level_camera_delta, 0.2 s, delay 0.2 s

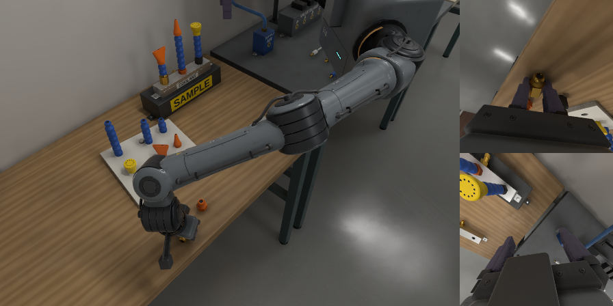R -20 547 1165, 0 100 0, -11 0 99, 94. L -119 787 443, 11 93 34, -95 0 30, 29. Base. Camera 804, -1 74 67, 100 1 0

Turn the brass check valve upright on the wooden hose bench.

R500500500 L500488500499501501485 B500500500
